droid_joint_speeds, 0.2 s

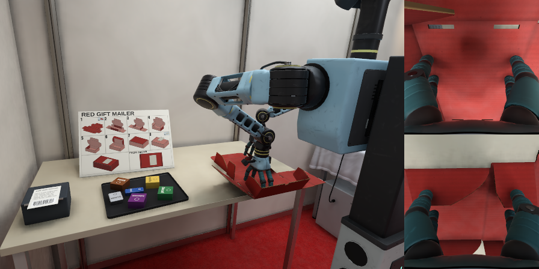R joints 85 13 -119 67 -79 58 53, 522 -60 829, 0 7 -100, -100 2 1, 112, tips 19 -67 131, 19 67 131, -19 66 131, -19 -66 131. L joints 84 22 -125 109 -110 57 94, 335 62 794, 0 0 -100, 100 -3 0, 112, tips 19 66 131, 19 -66 131, -19 -66 131, -19 66 131. Torso joints 741. Base. Camera -376 666 1273, 87 -40 -28, -41 -91 4

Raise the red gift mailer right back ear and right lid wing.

[-0.19, -0.34, -0.07, -0.41, -0.06, 0.04, 0.03, 0.00, 0.000, 0.000, 0.000, 0.000, 0.000, 0.000, 0.000, 0.000, 0.000, 0.000, 0.000, 0.000, 0.00, 0.00, 0.00, 0.00, 0.00, 0.00, 0.00, 0.10, 0.000, 0.000, 0.000, 0.000, 0.000, 0.000, 0.000, 0.000, 0.000, 0.000, 0.000, 0.000, 0.000, 0.000, 0.000, 0.00]
